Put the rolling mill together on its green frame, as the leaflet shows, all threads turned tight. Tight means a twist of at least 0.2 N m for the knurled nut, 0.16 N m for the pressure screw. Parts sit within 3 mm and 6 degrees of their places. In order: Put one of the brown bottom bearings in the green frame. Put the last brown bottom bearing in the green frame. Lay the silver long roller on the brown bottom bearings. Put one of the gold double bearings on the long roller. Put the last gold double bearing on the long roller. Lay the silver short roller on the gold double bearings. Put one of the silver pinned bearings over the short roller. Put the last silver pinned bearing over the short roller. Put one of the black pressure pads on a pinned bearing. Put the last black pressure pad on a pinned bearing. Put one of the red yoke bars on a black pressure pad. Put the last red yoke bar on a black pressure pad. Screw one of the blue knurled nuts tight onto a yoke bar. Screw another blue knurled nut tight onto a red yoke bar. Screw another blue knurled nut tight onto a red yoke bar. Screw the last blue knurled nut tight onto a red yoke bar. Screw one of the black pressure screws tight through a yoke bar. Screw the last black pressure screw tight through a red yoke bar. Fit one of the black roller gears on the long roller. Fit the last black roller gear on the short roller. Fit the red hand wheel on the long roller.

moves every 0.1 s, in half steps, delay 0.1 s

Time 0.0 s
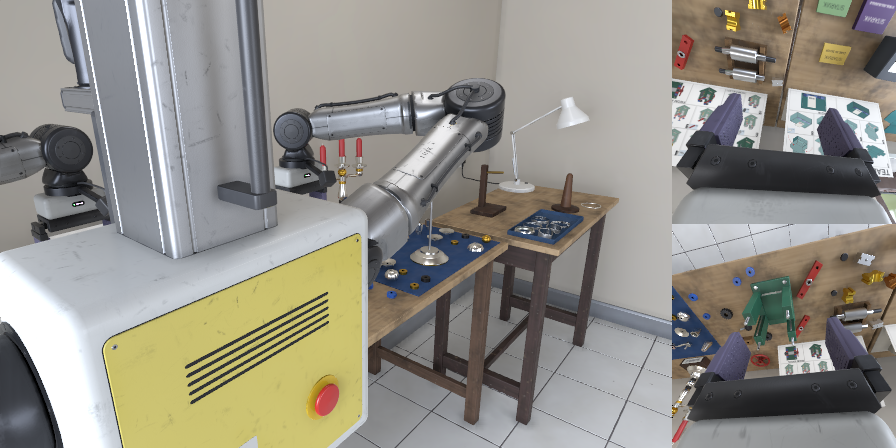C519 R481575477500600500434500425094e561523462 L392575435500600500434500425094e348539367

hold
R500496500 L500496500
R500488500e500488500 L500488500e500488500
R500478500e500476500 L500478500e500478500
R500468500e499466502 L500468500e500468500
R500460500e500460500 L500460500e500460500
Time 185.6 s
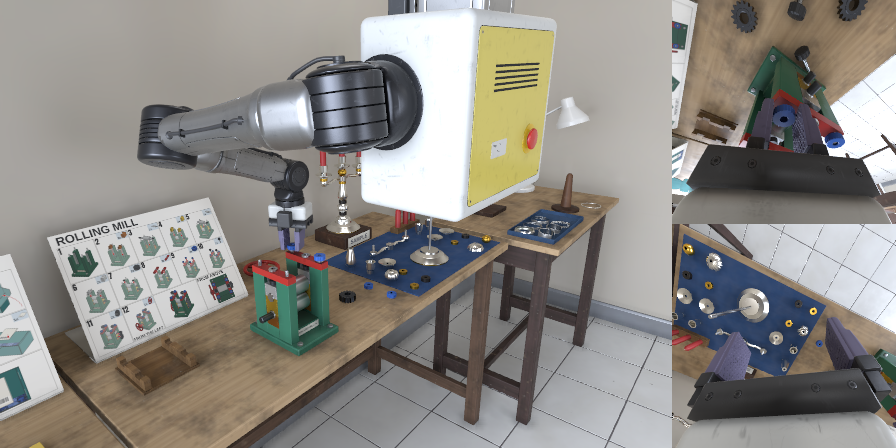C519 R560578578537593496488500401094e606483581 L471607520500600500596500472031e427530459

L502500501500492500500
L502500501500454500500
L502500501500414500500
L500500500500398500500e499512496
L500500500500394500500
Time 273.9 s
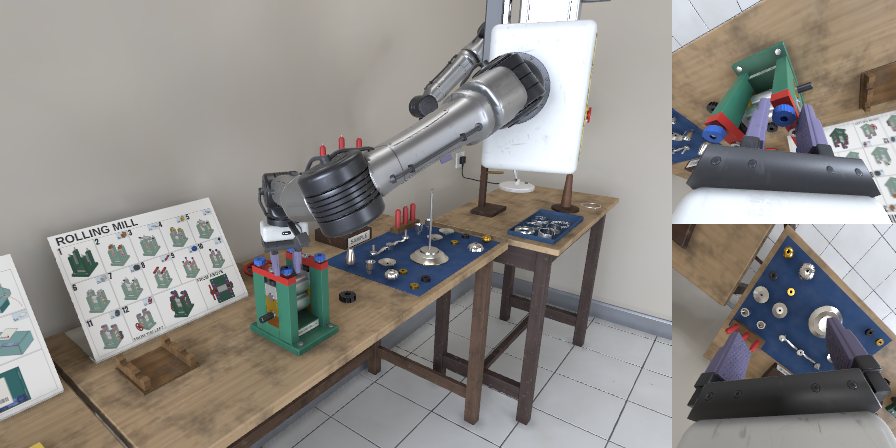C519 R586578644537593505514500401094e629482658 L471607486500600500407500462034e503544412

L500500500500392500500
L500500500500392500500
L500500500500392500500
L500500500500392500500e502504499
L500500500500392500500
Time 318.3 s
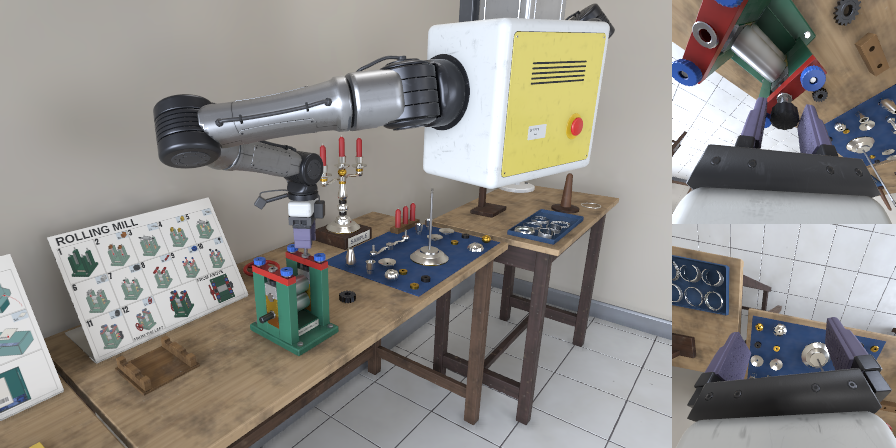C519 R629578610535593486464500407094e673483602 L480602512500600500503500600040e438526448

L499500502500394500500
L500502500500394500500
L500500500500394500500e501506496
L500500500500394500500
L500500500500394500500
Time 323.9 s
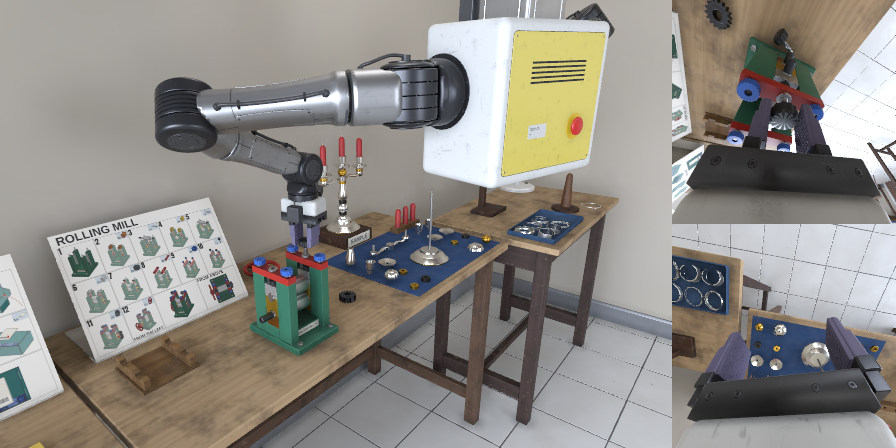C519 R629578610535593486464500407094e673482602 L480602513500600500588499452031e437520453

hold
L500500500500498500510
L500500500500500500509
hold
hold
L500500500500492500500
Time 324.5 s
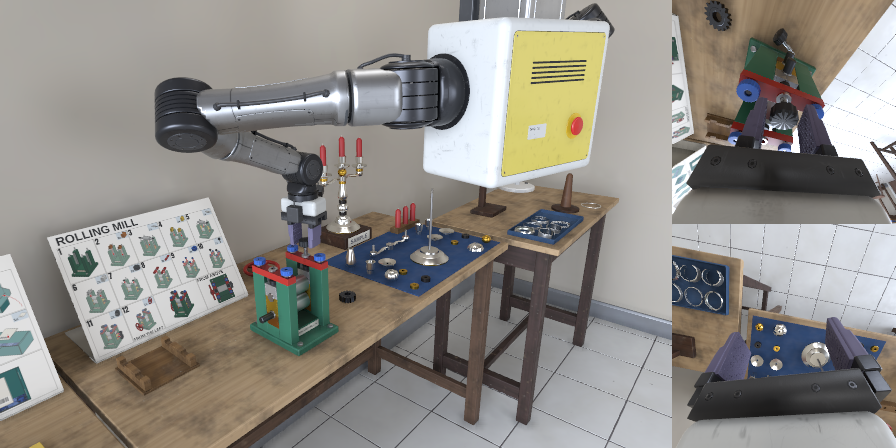C519 R629578610535593486464500407094e673482602 L480602513500600500588500452040e437520453

L500500500500454500500
L501500498500412500500
L501500498500396500500e502508494
L500500500500392500500
L499500502500390500500
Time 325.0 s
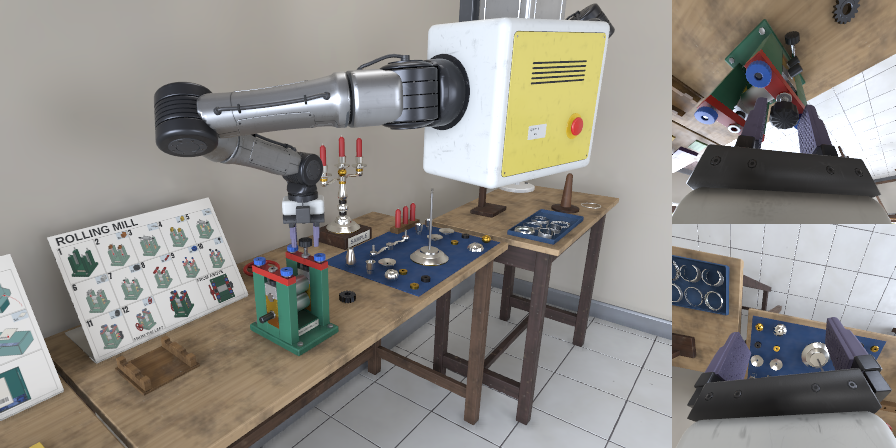C519 R629578610535593486464500407094e673482602 L480602512500600500599500514040e438521451

L500502500500392500500
L500502500500392500500
L500500500500392500500
L500500500500392500500e501506496
L500500500500392500500
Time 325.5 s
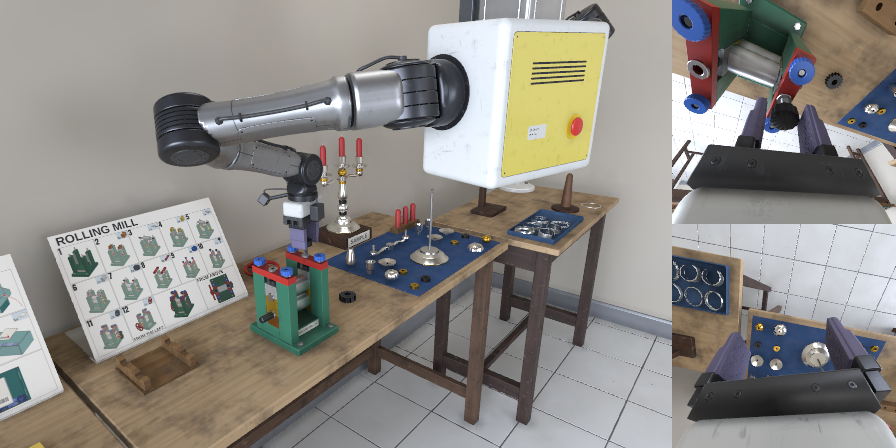C519 R629578610535593486464500407094e673483601 L480602512500600500539500592040e438525449

L500500500500392500500
L500500500500392500500
L500500500500392500500
L500500500500392500500e501504498
L500500500500392500500
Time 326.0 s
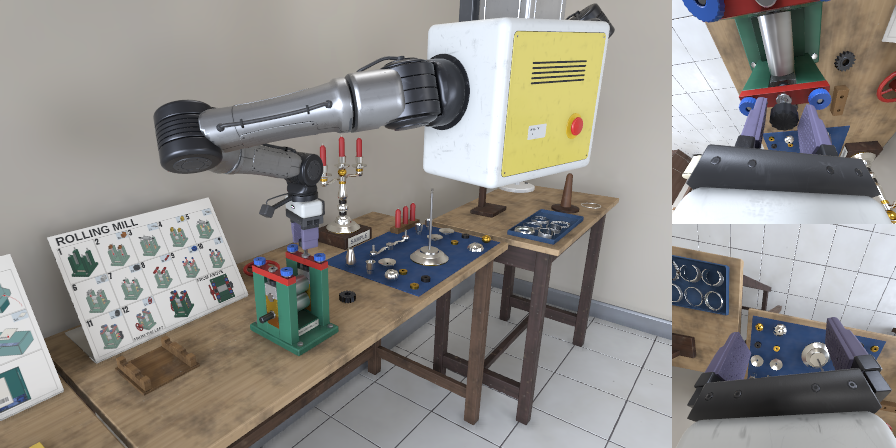C519 R629578610535593486464500407094e673482602 L480602512500600500441500581040e439528447

L500498500500390500500
L500500500500392500500
L500500500500392500500
L500500500500392500500e501506496
L500500500500392500500
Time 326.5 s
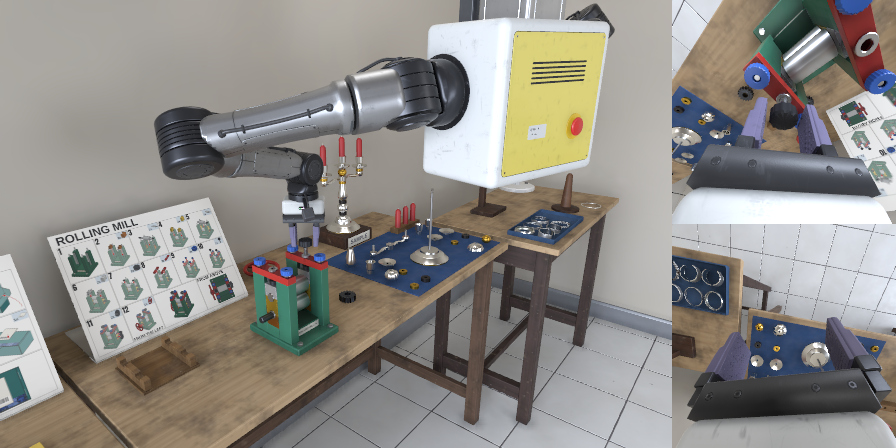C519 R629578610535593486464500407094e673482602 L480602513499600500400499491040e439531446

L500500500500392500500
L500502500501392498500
L500500500500392500500e501504498
L500500500500390500500
L500500500500390500500
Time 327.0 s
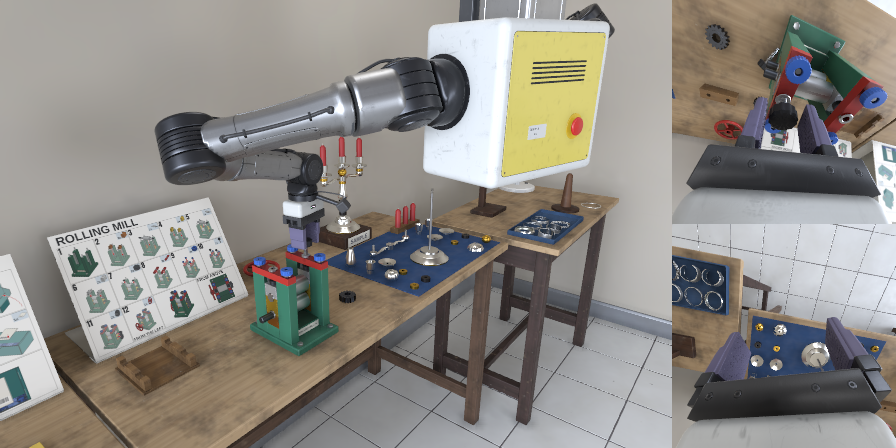C519 R629578610535593486464500407094e673482602 L480602513500600500456499410040e440533445

L501500498500392500500
L500500500500392500500
L500500500500400500500e501504496
L500500500500438500500
L500500500500478500500
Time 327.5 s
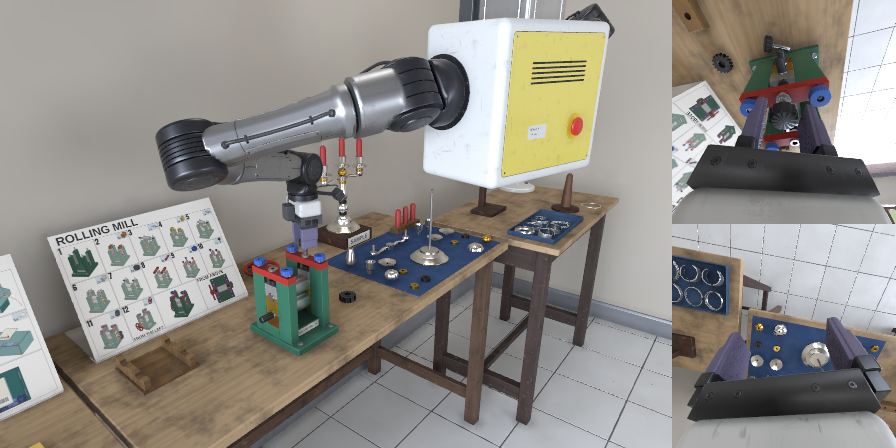C519 R629578610535593486464500407094e673482602 L480602512500600499549499413040e441535444

hold
L500500500500500500460
hold
hold
hold
hold
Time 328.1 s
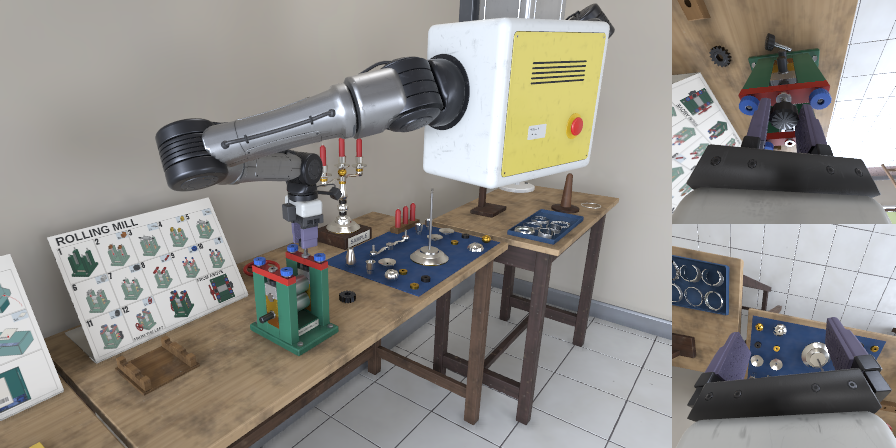C519 R629578610535593486464500407094e673482602 L480602513500600500552500415032e441535444

hold
L500500500500508500500
L500500500500546500500
L500500500500586500500
L501500498500604500500
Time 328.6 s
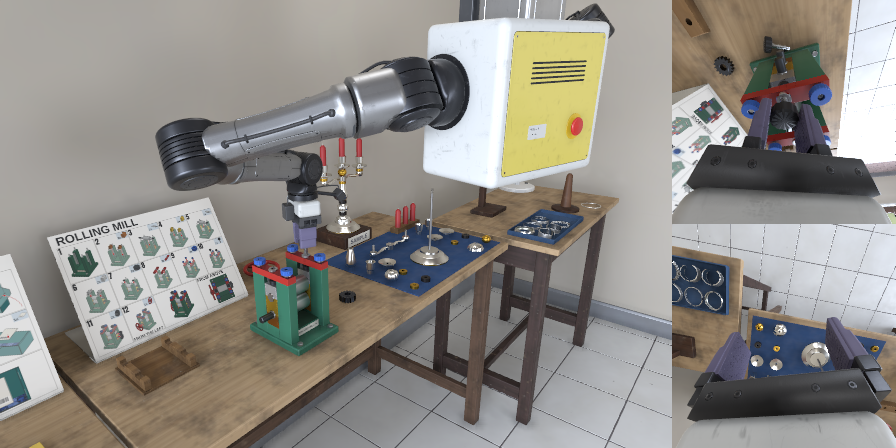C519 R629578610535593486464500407094e673482602 L480602513500600500530500405031e441535444

L501500498500608500500e496488505
L501500498500610500500
L501500498500608500500
L501500498500608500500
L501500498500608500500e496488505
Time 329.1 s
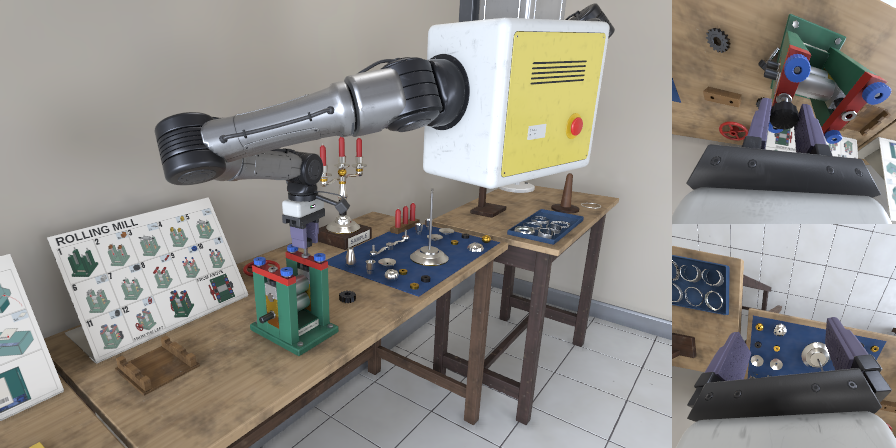C519 R629578610535593486464500407094e673483602 L480602513500600500443500418031e440533445

L501500498500610500500
L501500498500608500500
L501500498500608500500
L501500498500608500500e497488503
L499500498500610500500
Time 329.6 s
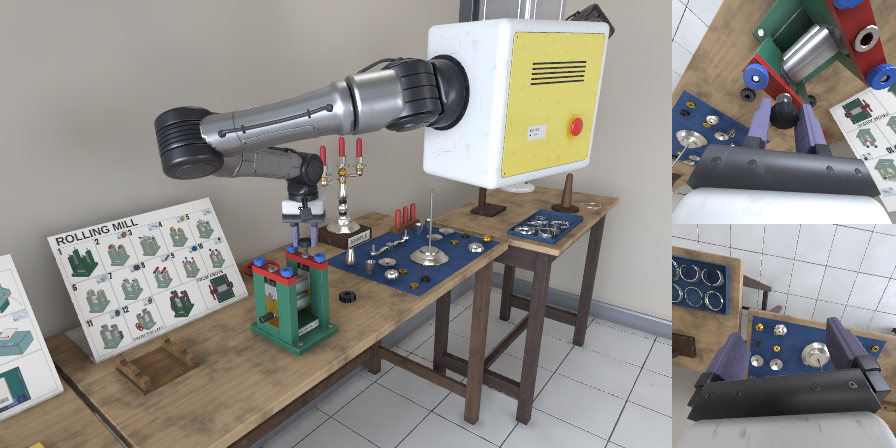C519 R629578610535593486464500407094e673483601 L480602513500600500401500517031e439531447

L499502498500608500500
L499500498500608500500
L499500498500610500500e499486510
L499500498500608500500
L499502498500608500500
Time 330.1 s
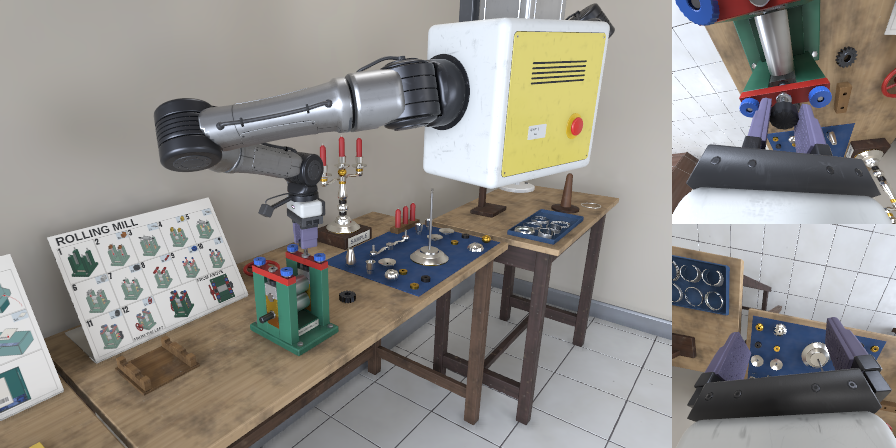C519 R629578610535593486464500407094e673482602 L480602513500600500454500589031e439527448

L499500498500610500500
L498500499500608500500
L498502499500608500500e497486510
L498502499500608500500
L498500499500608500500
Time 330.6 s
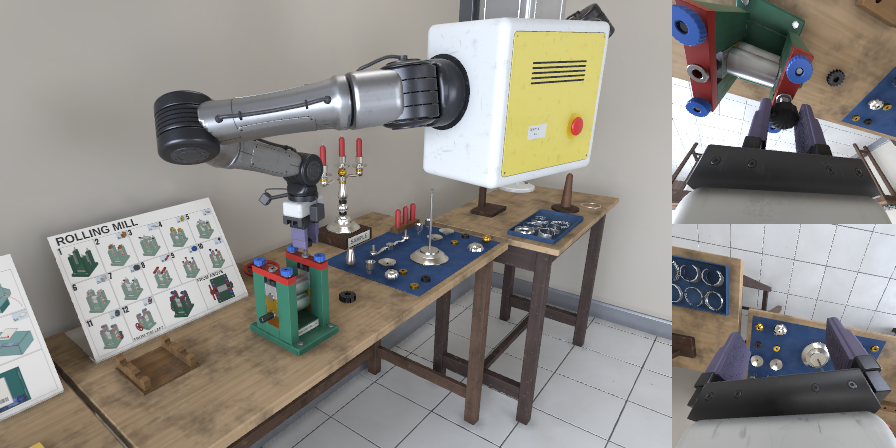C519 R629578610535593486464500407094e673482602 L480602513500600500552499585031e438525450

L498500499500608500500
L498502499500608500500
L500502500500608500500e497484511
L500500500500610500500
L500500500500602500500
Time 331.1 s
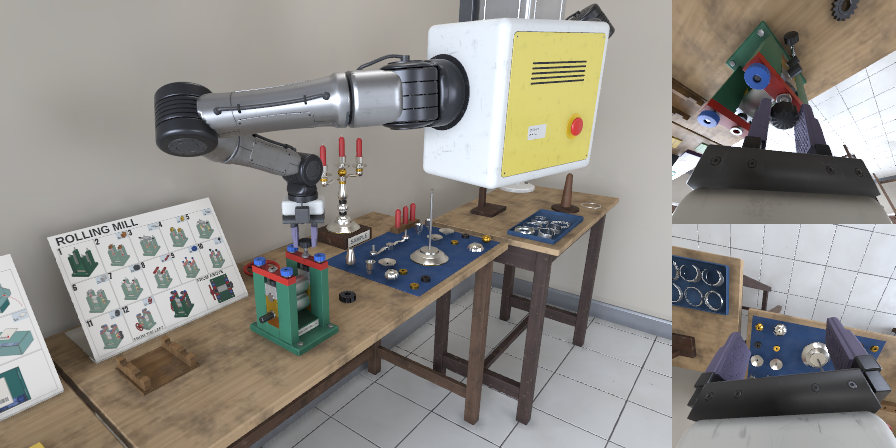C519 R629578610535593486464500407094e673483602 L480602513500600500599499489031e437522452

L500500500500564500500
hold
hold
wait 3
L502502501
hold
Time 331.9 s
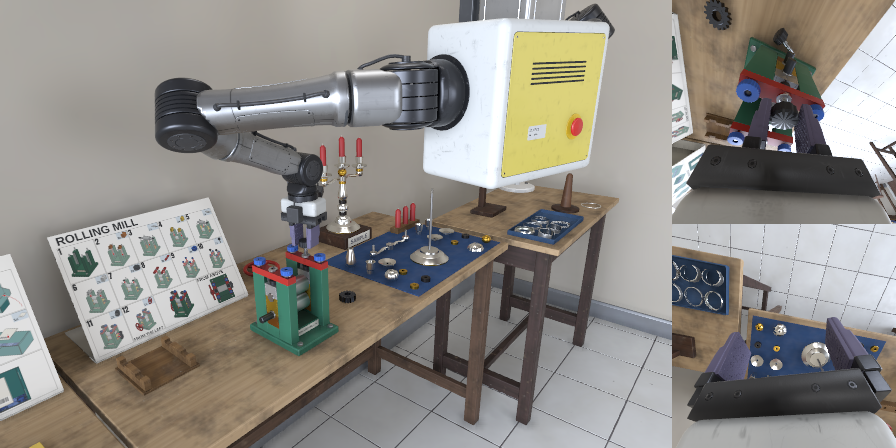C519 R629578610535593486464500407094e673483601 L480602513500600500588500452031e437520453

hold
hold
L502502501500500500510
L502502501500500500509
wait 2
L500500500
hold
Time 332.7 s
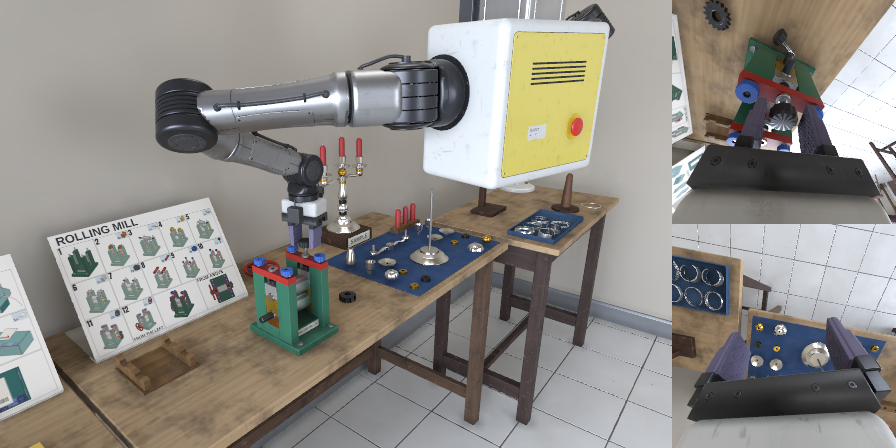C519 R629578610535593486464500407094e673483601 L480603513500600500588500452041e437520453

L500500500500476500500
L500500500500432500500
L500500500500402500500e502508494
L500500500500394500500
L500500500500392500500
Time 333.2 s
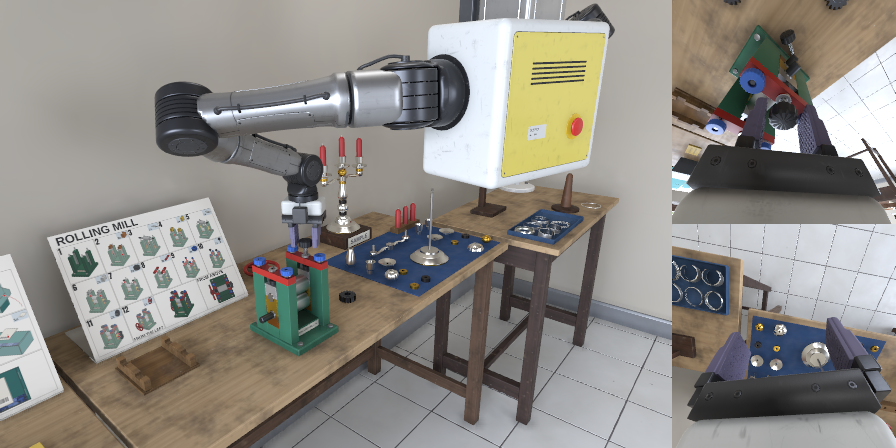C519 R629578610535593486464500407094e673482602 L480602512500600500600500494040e437521452

L500500500500390500500
L500500500500392500500
L500500500500392500500e501506496
L500500500499392502500
L500500500500392500500
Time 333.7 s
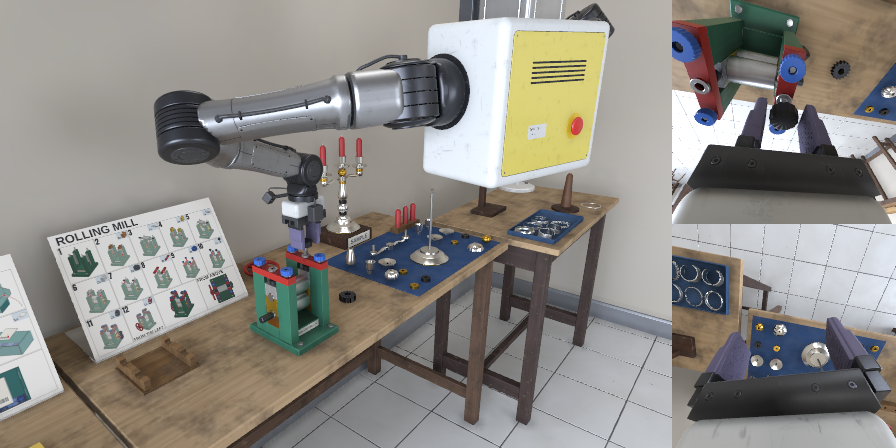C519 R629578610535593486464500407094e673482602 L480602513501600500556500583040e438525450

L500500500500392500500
L500500500500390500500
L500500500500392500500
L500500500500392500500e501506496
L500500500500392500500
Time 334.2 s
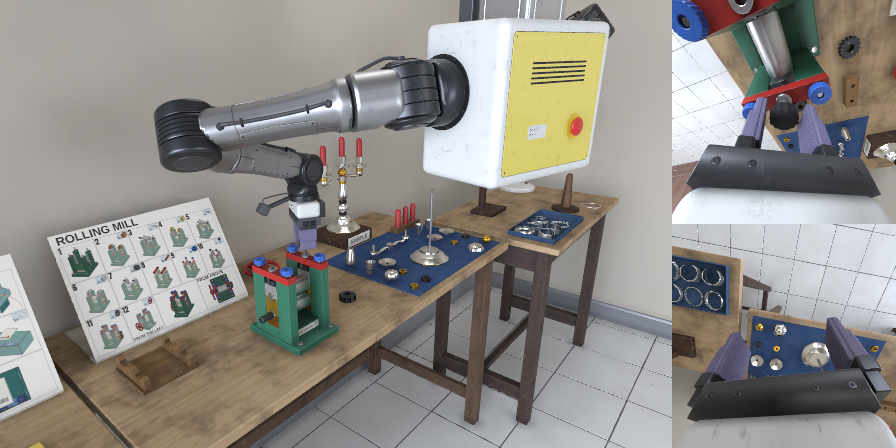C519 R629578610535593486464500407094e673483602 L480602513500600500458500591040e439528448

L500500500500392500500
L500500500500392500500
L500500500500392500500e501506496
L500500500500392500500
L500500500500392500500
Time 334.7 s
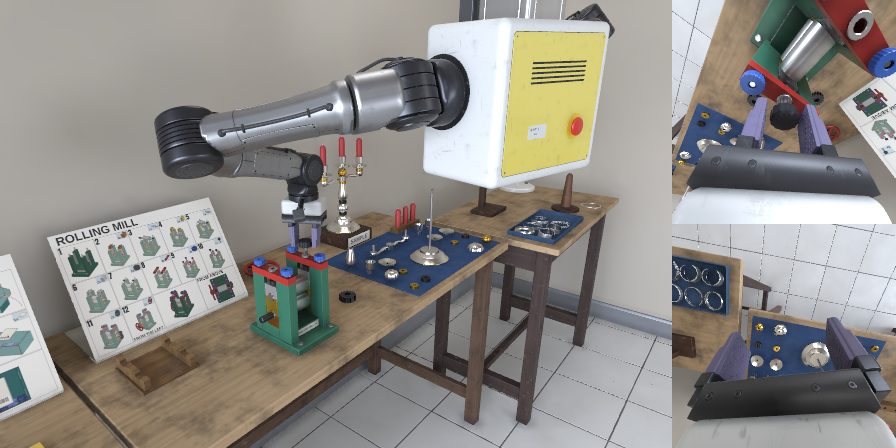C519 R629578610535593486464500407094e673483602 L480602513500600500401500512040e439530447

L501502498500390500500
L500500500500390500500e501506496
L500500500500392500500
L500500500500392500500
L500500500500392500500
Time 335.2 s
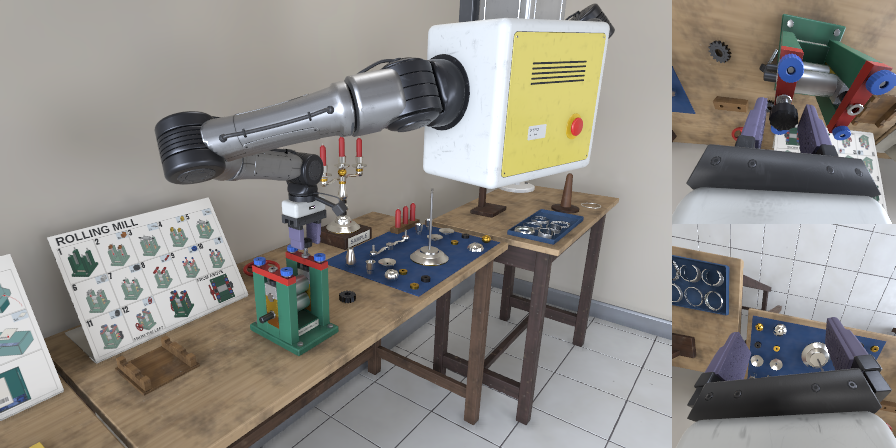C519 R629578610535593486464500407094e673483601 L480602513500600500439500421040e440533446

L500500500500392500500
L500500500500392500500e501504496
L500500500500392500500
L499500502502416501500
L500500500500460500500
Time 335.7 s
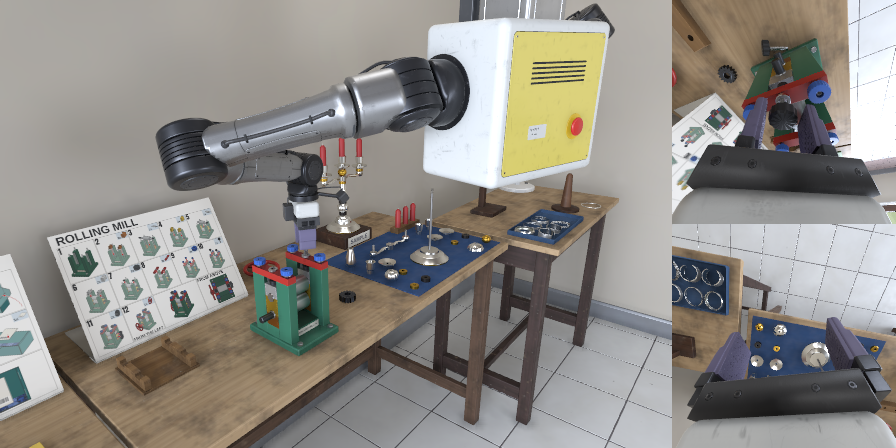C519 R629578610535593486464500407094e673483602 L480602513500600500536499407040e441535444

L501500498500490500500
hold
L500500500500500500460
hold
hold
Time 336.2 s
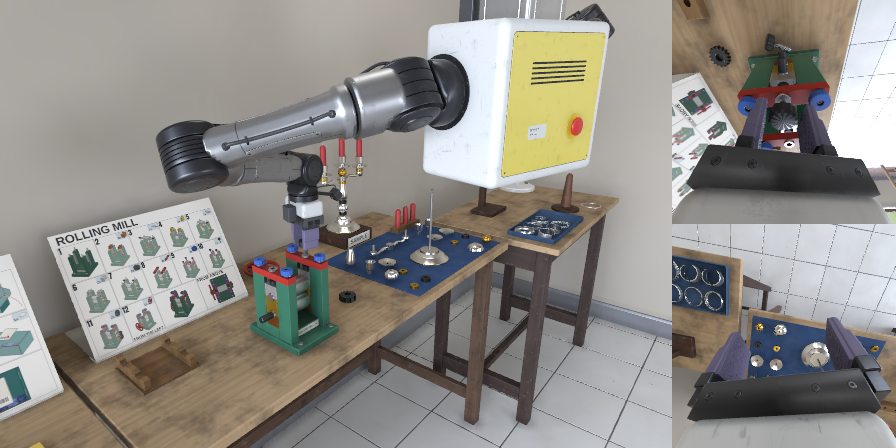C519 R629578610535593486464500407094e673483602 L480602512500600500553500415040e441536444

hold
hold
hold
L501500498500526500500
L501500498500570500500
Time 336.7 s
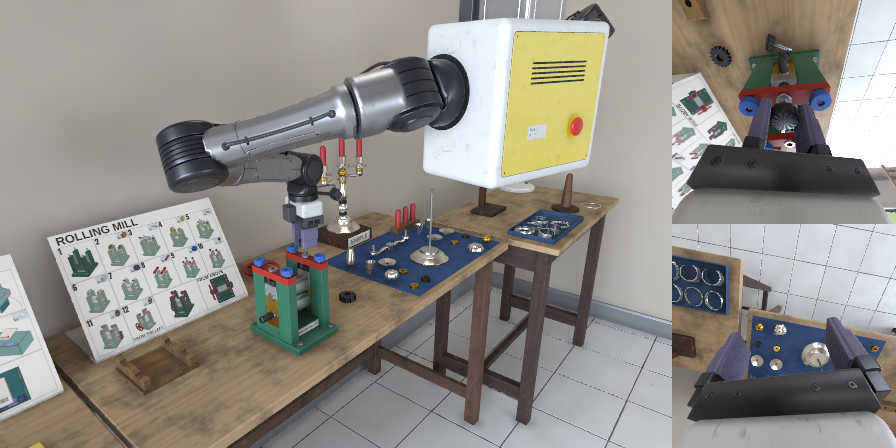C519 R629578610535593486464500407094e673483602 L480602513500600500551500414031e441536444

L501500498500598500500e498488508
L502500499500606500500
L502500501500608500500
L501500498500610500500
L501500498500610500500
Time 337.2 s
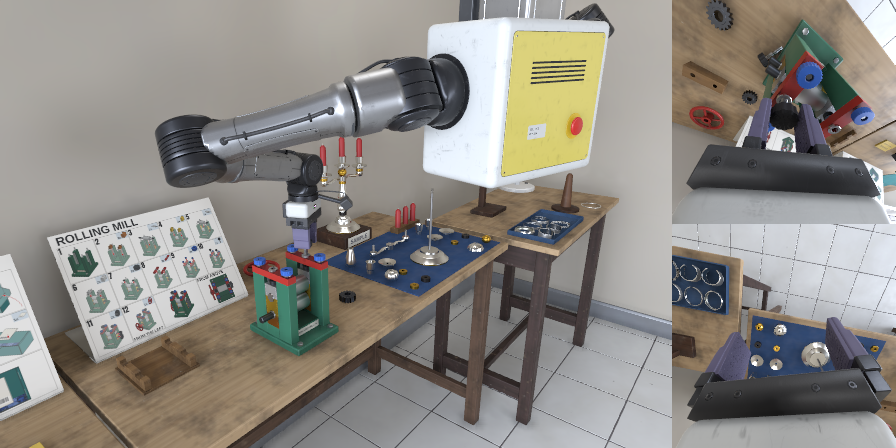C519 R628578610535593486464500407094e673482602 L480602513500600500461500408031e440534445

L501500498500608500500e498488508
L501500498500608500500
L501500498500610500500
L501500498500610500500
L501500498500608500500e498488508
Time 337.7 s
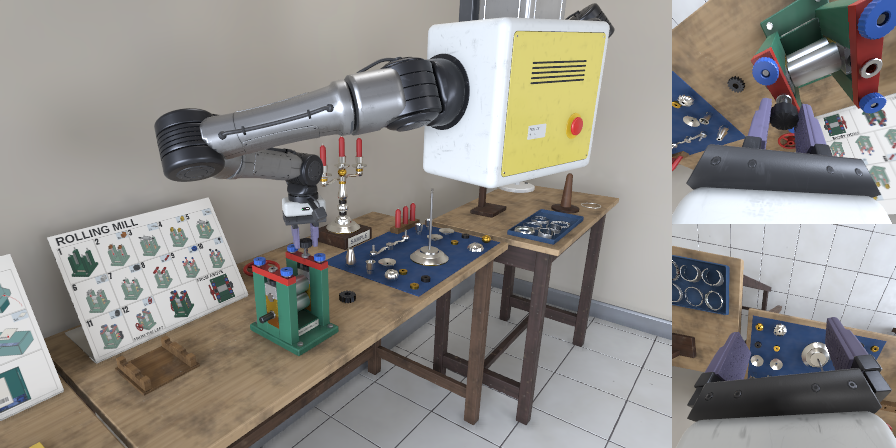C519 R629578610535593486464500407094e673482602 L480603513500600500403500477031e440531446

L501500498500608500500
L501500498500608500500
L501500498500608500500
L501500498500610500500e498488508
L501500498500610500500
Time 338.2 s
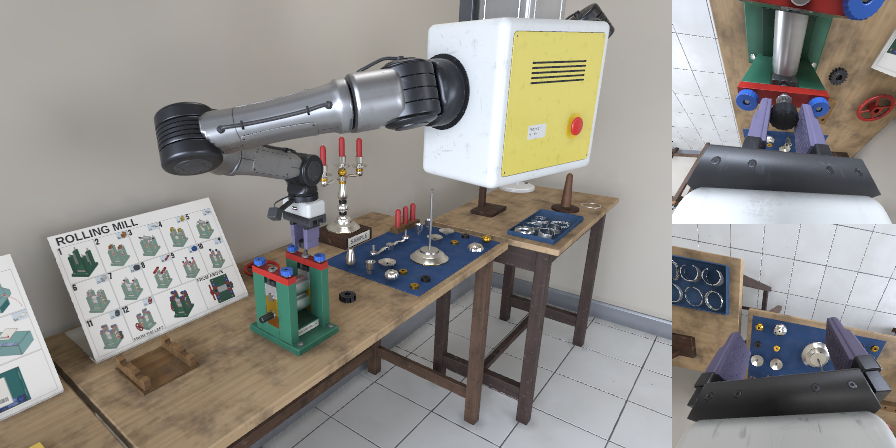C519 R629578610535593486464500407094e673482602 L480603513500600500437500578031e439529447

L501500498500608500500
L501500498500608500500
L500500500500610500500e497486510
L500500500500608500500
L501500498500608500500
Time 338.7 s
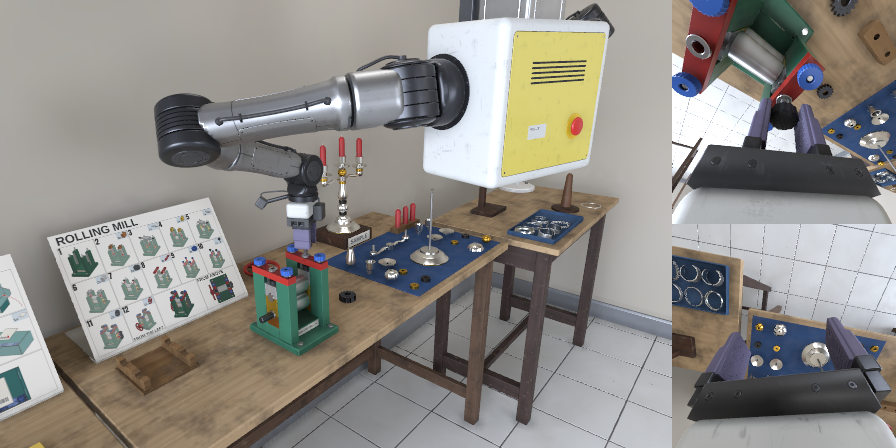C519 R629578610535593486464500407094e673482602 L480603513500600500525500597031e438526449

L501500498500608500500
L501500498500608500500e499488510
L500500500500610500500
L500500500500610500500
L501500498500608500500
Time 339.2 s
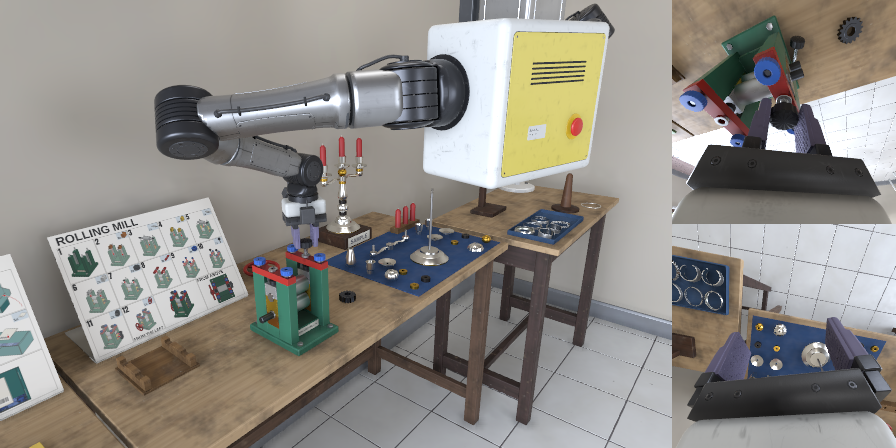C519 R629578610535593486464500407094e673483602 L480603513500600500598500519031e438523451

L501500498500608500500e499486510
L500500500500584500500
L500500500500540500500
L501500498500510500500
hold
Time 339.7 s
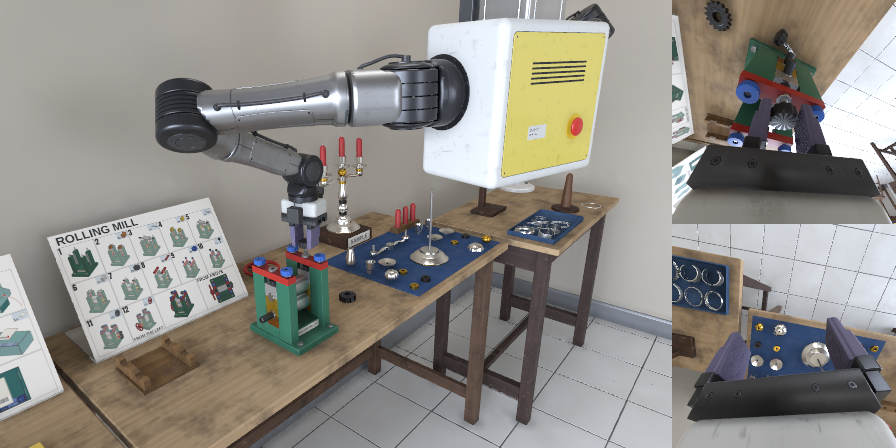C519 R629578610535593486464500407094e673483602 L480603513500600500588500452031e437520453

hold
L500500500500500500510
L502500501500500500509
hold
hold
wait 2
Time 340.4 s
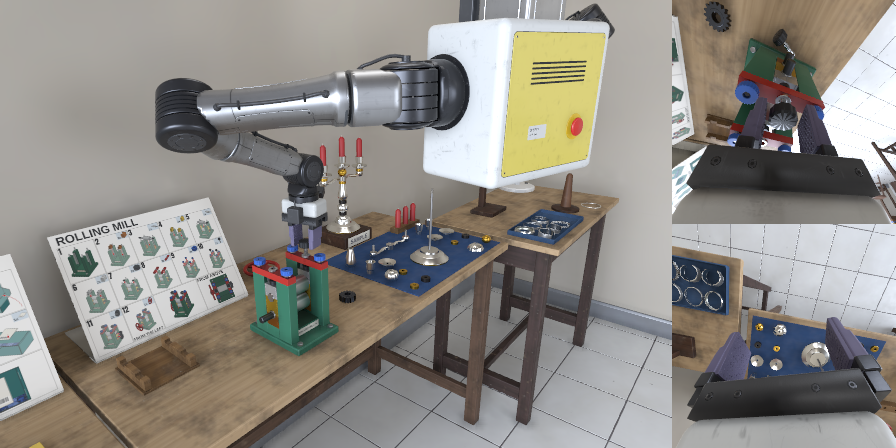C519 R629578610535593486464500407094e673483602 L480603513500600500587500451040e437520453

L498500499500476500500
L498500499500432500500
L501500498500402500500
L502500501500392500500e501508496
L500500500500392500500
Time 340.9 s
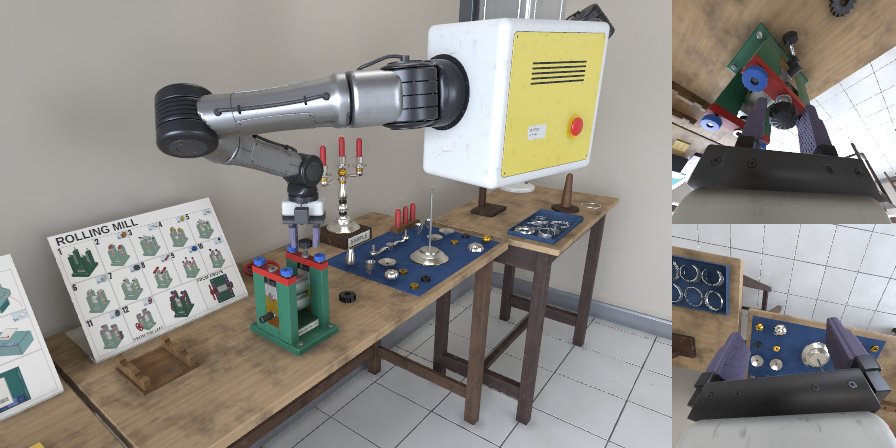C519 R629578610535593486464500407094e673483602 L480603512500600500600500504040e437522452

L499500502500392500500
L500502500500390500500
L500500500500392500500
L500500500500392500500e500508492
L500500500500392500500
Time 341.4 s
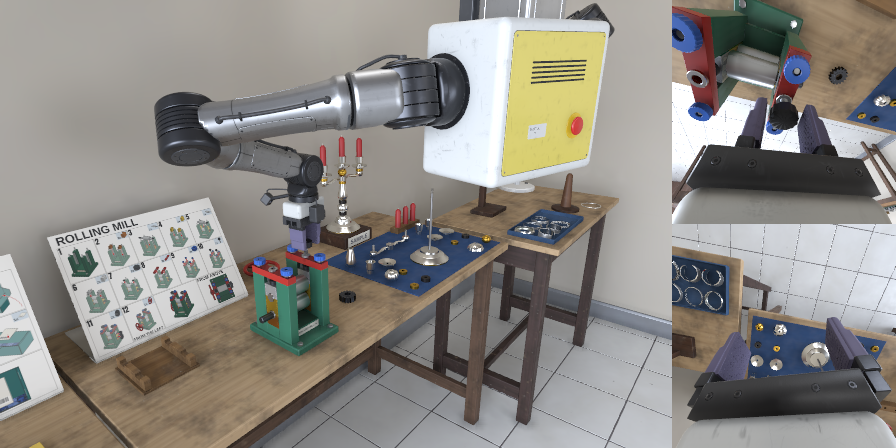C519 R629578610535593486464500407094e673482602 L480603513500600500548500587040e438525450

L500500500500392500500
L500500500500390500500
L500500500500392500500e501506496
L500500500500392500500
L500500500500392500500
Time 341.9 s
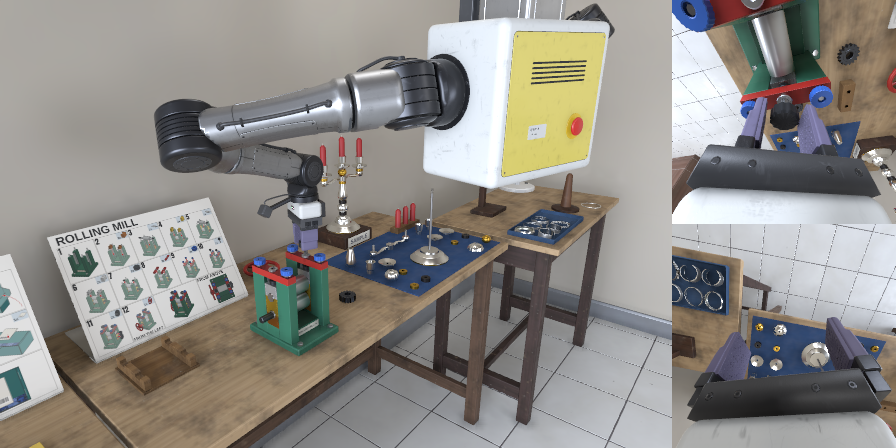C519 R629578610535593486464500407094e673482602 L480603513500600500450500587040e439528448

L500500500500392500500
L500500500500392500500
L500500500500392500500e501506496
L500500500500392500500
L500500500500390500500
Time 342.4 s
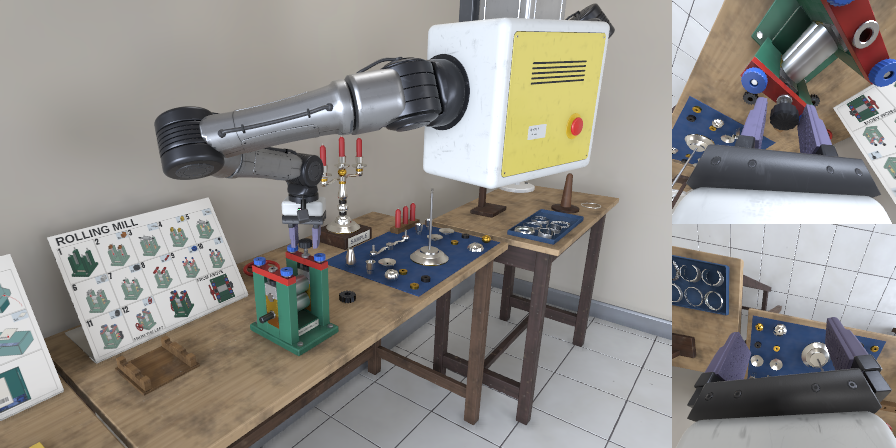C519 R629578610535593486464500407094e673483602 L480603513500600500400500502040e439531447

L500502500500392500500
L500500500500392500500e501506496
L500500500500392500500
L500500500500392500500
L500500500500392500500
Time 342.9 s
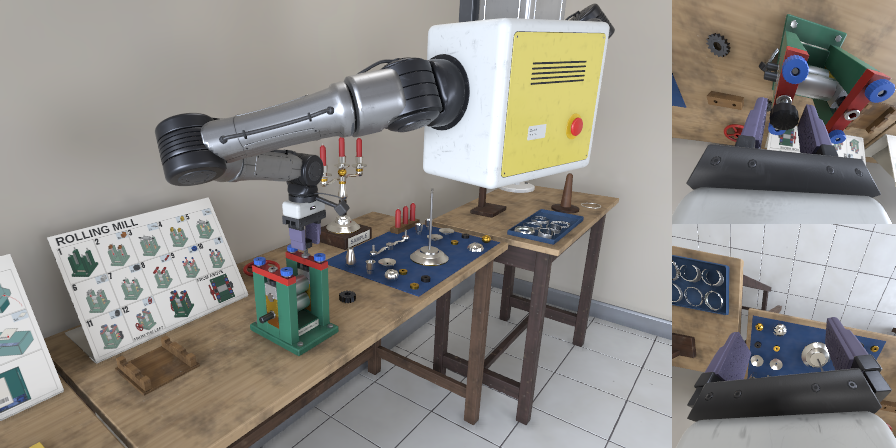C519 R629578610535593486464500407094e673483601 L480603513500600500447500415040e440533446

L500500500500392500500e501504496
L500500500500392500500
L500500500500392500500
L501500498500416500500
L500500500500460500500
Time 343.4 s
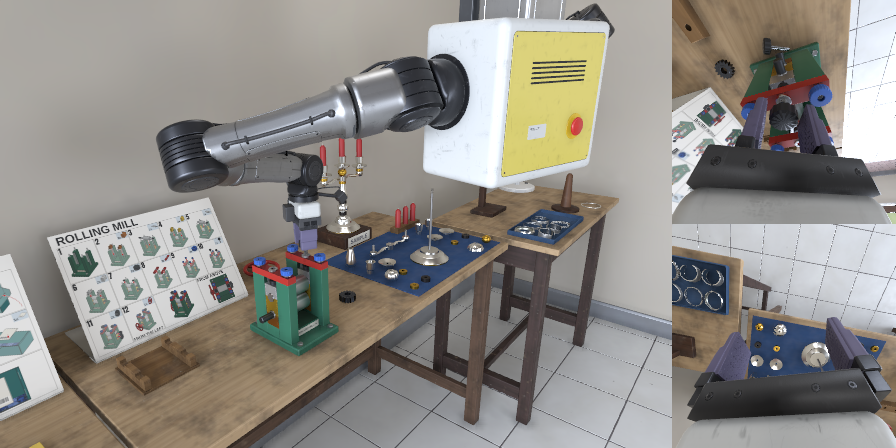C519 R629578610535593486464500407094e673482602 L480603513500600499543499410040e441536444

L500500500500490500500
hold
L500500500500500500460
hold
hold
hold
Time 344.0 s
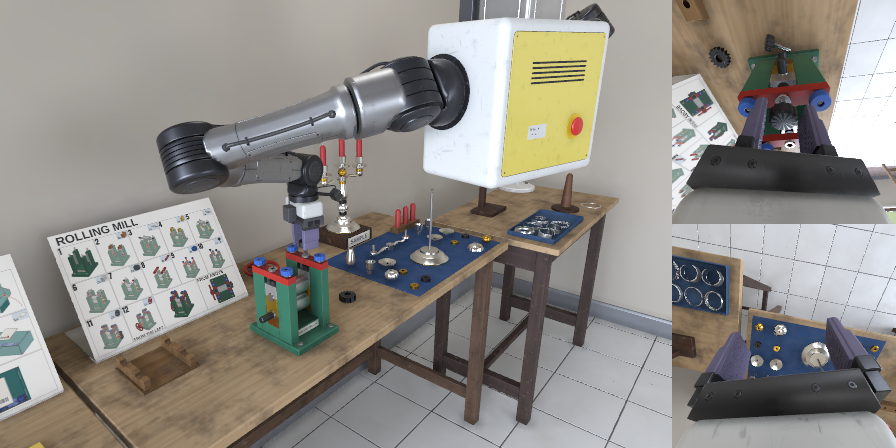C519 R629578610535593486464500407094e673482602 L480603513500600500552500414040e441536444

hold
hold
hold
hold
L501500498500526500500
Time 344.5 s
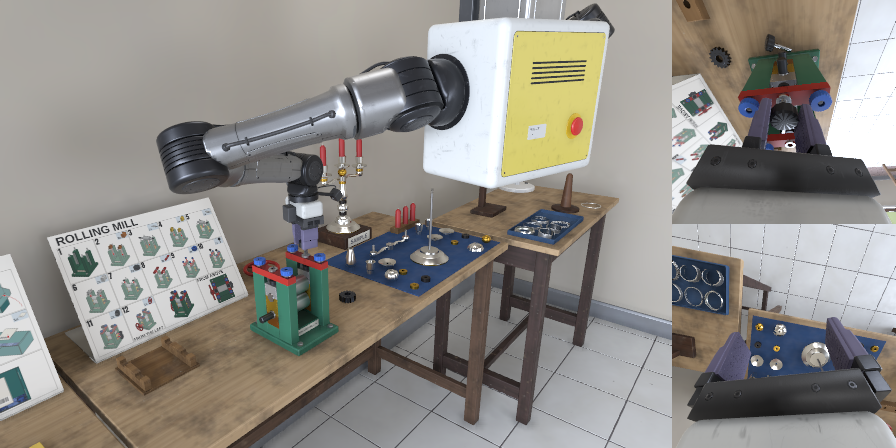C519 R629578610535593486464500407094e673482602 L480603513500600500552500414031e441536444

L501500498500568500500
L501500498500598500500e496488505
L500500500500608500500
L500500500500608500500
L500500500500608500500
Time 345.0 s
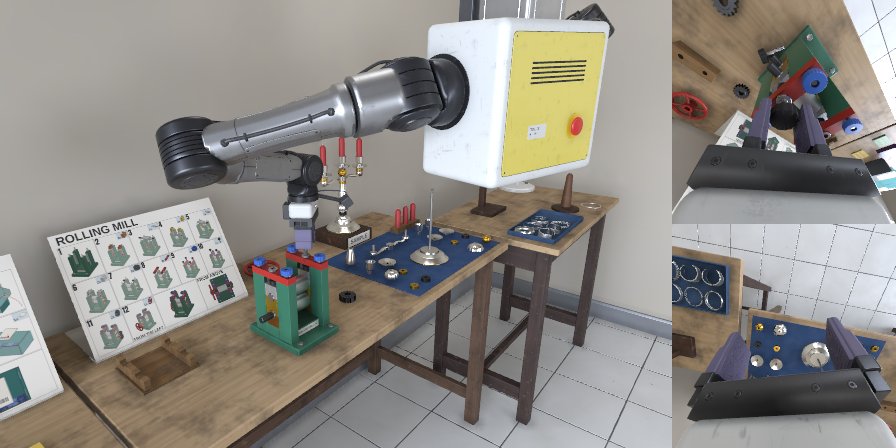C519 R629578610535593486464500407094e673482602 L480603513500600500479500402031e440534445

L500500500500608500500e496486507
L500500500500608500500
L500500500500608500500
L500500500500610500500
L500500500500610500500
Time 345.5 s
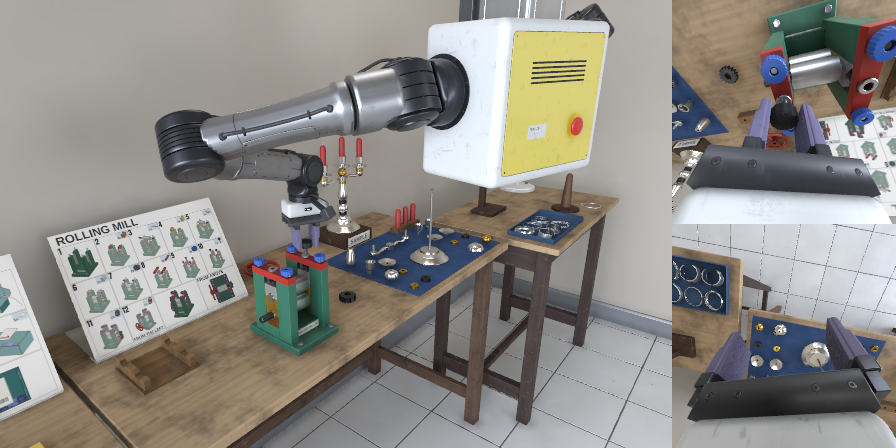C519 R629578610535593486464500407094e673482602 L480603513500600500406500467031e440532446

L500500500500608500500e496488505
L502500501500608500500
L502500501500610500500
L502500501500608500500
L502500501500608500500e496484507
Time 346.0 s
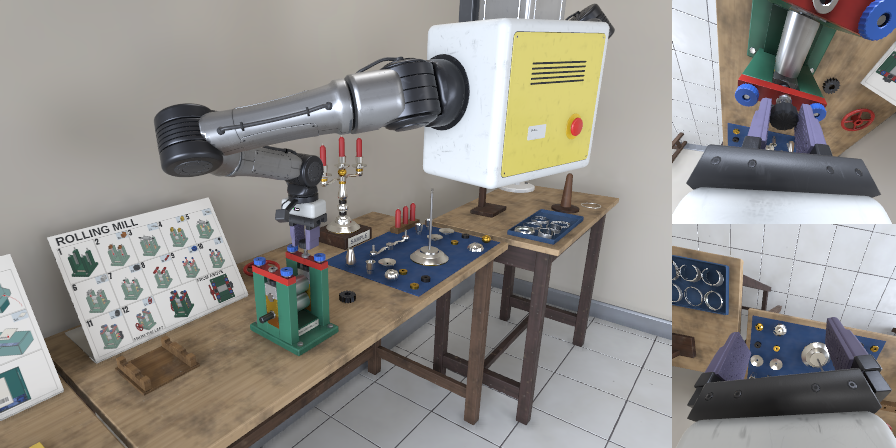C519 R628578610535593486464500407094e673483601 L480603513500600500417500556031e439530447

L502500501500610500500
L502500501500610500500
L502500499500608500500
L502500499500608500500
L502500499500610500500e498488508
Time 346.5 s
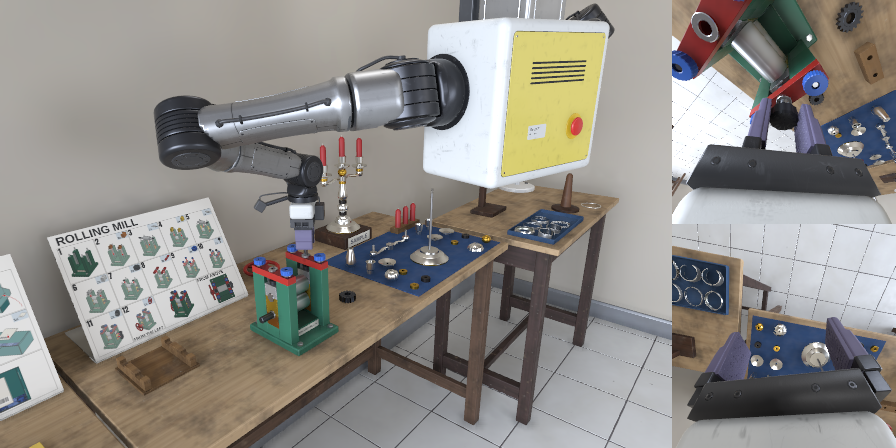C519 R629578610535593486464500407094e673482602 L480603513500600500505500600031e438527449

L502500499500608500500
L502500499500608500500
L502500499500608500500e497484510
L502500499500608500500
L501500498500610500500
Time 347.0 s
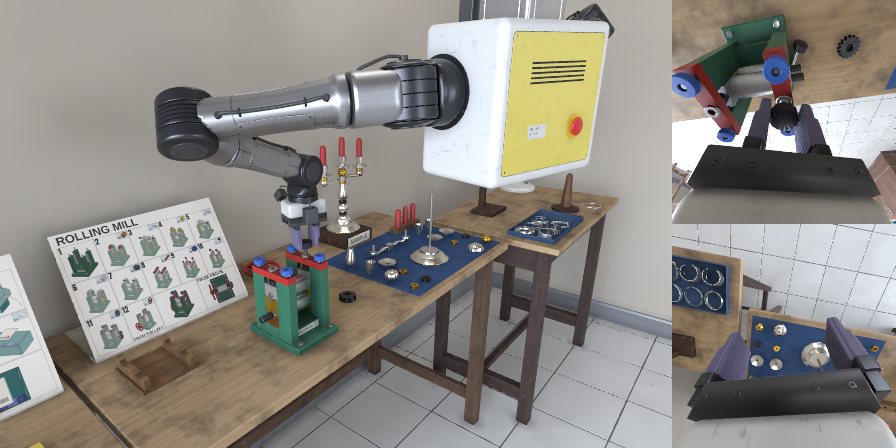C519 R628578610535593486464500407094e673482602 L480603513500600500592500538031e438523451

L501500498500610500500
L501500498500608500500
L501500498500584500500
L501500498500540500500e500490508
hold
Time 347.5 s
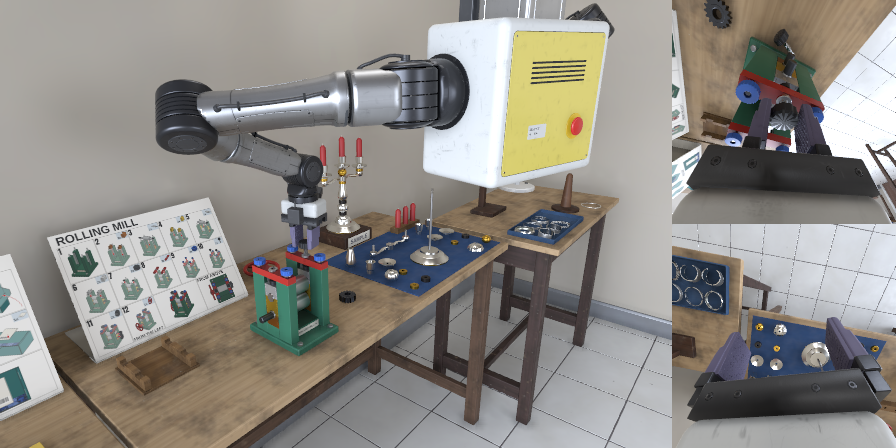C519 R629578610535593486464500407094e673482602 L480603513500600500588500452031e437521453

hold
hold
hold
L501500498500500500510
L501500498500500500509
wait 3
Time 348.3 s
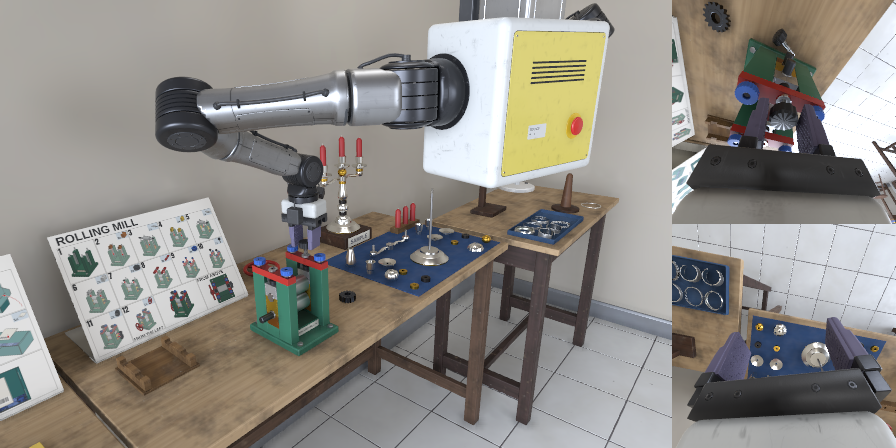C519 R629578610535593486464500407094e673482602 L480603512500600500587500451041e437520454

hold
L500500500500474500500
L500500500500430500500
L500500500500402500500
L500500500500394500500
